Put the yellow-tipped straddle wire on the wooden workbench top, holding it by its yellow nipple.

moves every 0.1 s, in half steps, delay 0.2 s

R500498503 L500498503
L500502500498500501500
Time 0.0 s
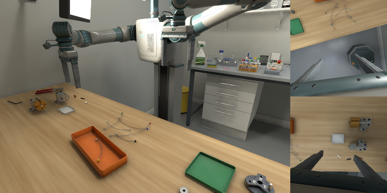C521 R405563460500600500433500574128e398510544 L535539439500600500432500574128e619465452

L502510496498500504500
L500528482498498510500
L501552463494498518500
L493572444492496522500e533594493
L479586424490492526500e523580494
L468584415491490523500e504564486
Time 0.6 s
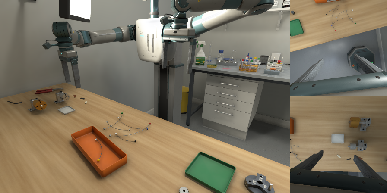C521 R405563460500600500433500574128e398510544 L535543436495600499432498573128e622473452

L461570421491488518500e489592470
L461556428492488512500e478636461
L462546435494486508481e466674458
L458540436497484505500e444694458
L451534434498482504500e422686458
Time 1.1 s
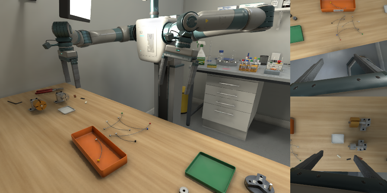C521 R405563460500600500433500574128e398510544 L529559420481598493428491569128e624492448

L443530433498482501483e406652458
L428528425497478500500e386626456
L414524415497474497483e361602451
R501498504 L401520408499470496500e343584451
L392514407499468493483e340546450
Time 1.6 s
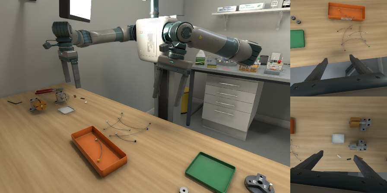C521 R405563460500600500433500574128e398510544 L518567405479597490421489560092e609526439

L390508407498468491500e338520455
L390502407496468493483e335504460
L390500407496470493500e332496470
L391500408495474491483
L391502408495478491500
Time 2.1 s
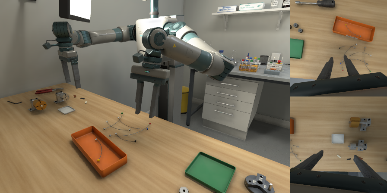C521 R405563460500600500433500574128e398510544 L496571385486598487409492541041e577536430

L392506410496480493493
L397514416496484495500
L406524424496488495500
L429532442
L451536460496496498500
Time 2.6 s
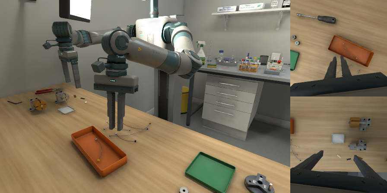C521 R405563460500600500433500574128e397510544 L473573366494599485403498526017e541531427

L474530478
L488522489
hold
hold
hold
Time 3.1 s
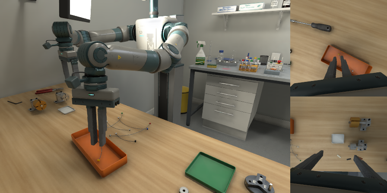C521 R405563460500600500433500574128e398510544 L463580357496599484403500523017e523525430

L500498503
hold
hold
hold
hold
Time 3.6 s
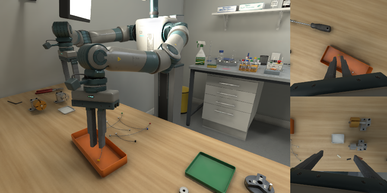C521 R405563460500600500433500574128e398510544 L462580356496599483403500523017e523525430

hold
L502494506
L504492507
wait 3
L501504507
L501512504502500499500
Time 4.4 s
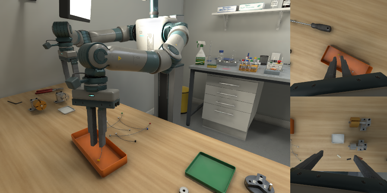C521 R405563460500600500433500574128e398510544 L462580357496598483403500523017e524526430

L503528503
L500542500502498499500
L502550499
L500548497
L502540499500500500500
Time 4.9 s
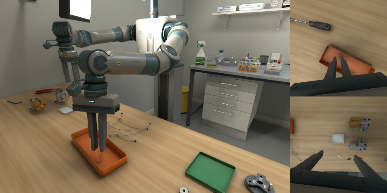C521 R405563460500600500433500574128e398510544 L462585356496599484403500522017e522527430

L500528500
L501516502
L500508503
hold
L501500504
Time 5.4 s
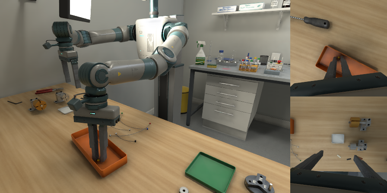C521 R405563460500600500433500574128e398510544 L462593355497599485402500522017e519528432

hold
hold
R500498503 L501500504500500500490
hold
hold
hold
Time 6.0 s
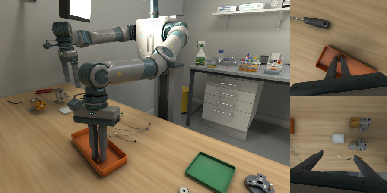C521 R405563460500600500433500574128e398510544 L462593355497599485402500522006e518528432

L502496506500500500497
L502492506
L502476509
L502452509
L502430509
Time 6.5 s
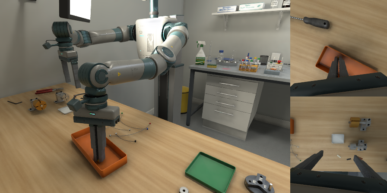C521 R405563460500600500433500574128e398510544 L462593355497599485403500522006e518528432

L504416507
L502416506
L501424504
L499440506
L501460507
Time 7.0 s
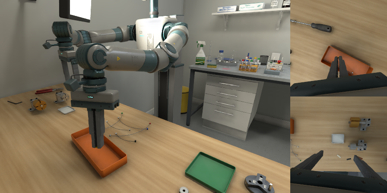C521 R405563460500600500433500574128e397510544 L463579355497599485402500522006e521524430

L501476507
hold
hold
L501496504
hold
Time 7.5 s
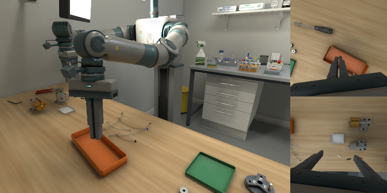C521 R405563460500600500433500574128e397510544 L462572356497599485402500522006e520520430

hold
L507496505500502500500
L518496506500506500500
L544498506500512500500e551516489
L572498506500520500500e584526483
L600498505500528500500e611532481
L617498507500532500500e625532485
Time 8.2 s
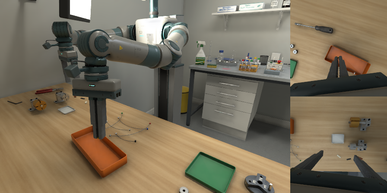C521 R405563460500600500433500574128e397510544 L466572356496599485404500526006e524521429

L626508508500534500500
L624522509500532500500
L607548508500526500500
L585570505502520499500
L555582504503514500500
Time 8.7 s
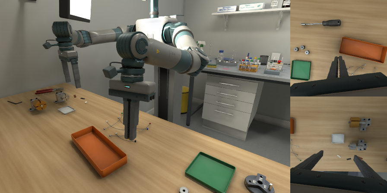C521 R405563460500600500433500574128e397510544 L490575357493599485412501547006e551529425

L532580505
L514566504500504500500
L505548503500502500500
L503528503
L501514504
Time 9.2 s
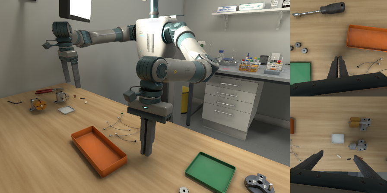C521 R405563460500600500433500574128e397510544 L500591357492599487416500554006e563536428

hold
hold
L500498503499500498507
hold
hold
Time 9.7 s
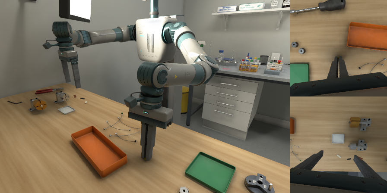C521 R405563460500600500433500574128e397510544 L500594357491599487416500555006e563538428

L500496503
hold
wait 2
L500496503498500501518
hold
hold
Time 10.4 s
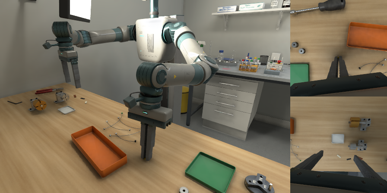C521 R405563460500600500433500574128e397510544 L500594357492599487416501555006e563538428

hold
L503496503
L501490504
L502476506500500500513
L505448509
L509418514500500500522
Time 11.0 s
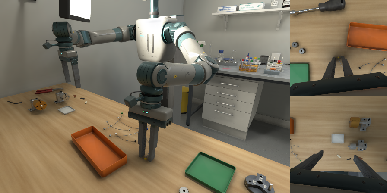C521 R405563460500600500433500574128e397510544 L500593357492599486416500555024e563538428

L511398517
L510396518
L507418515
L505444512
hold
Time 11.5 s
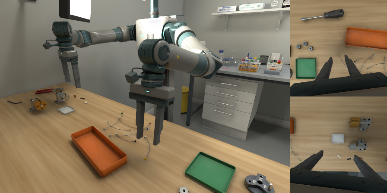C521 R405563460500600500433500574128e397510544 L501576359491599486416500555050e566533427

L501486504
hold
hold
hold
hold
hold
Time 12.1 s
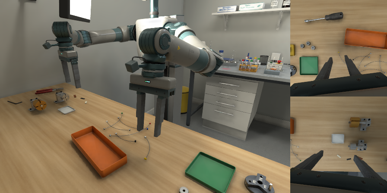C521 R405563460500600500433500574128e397510544 L502572360492599487416500555050e566530426

L500498503
L498498501
hold
hold
hold
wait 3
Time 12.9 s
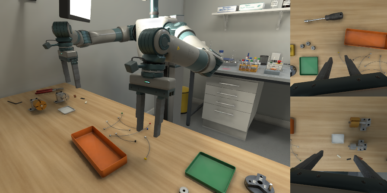C521 R405563460500600500433500574128e397510544 L501572360492599487416500555050e565530426

hold
hold
hold
hold
hold
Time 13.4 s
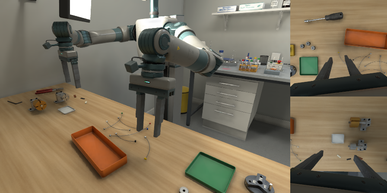C521 R405563460500600500433500574128e397510544 L501572360492599487416500555050e565530426

done
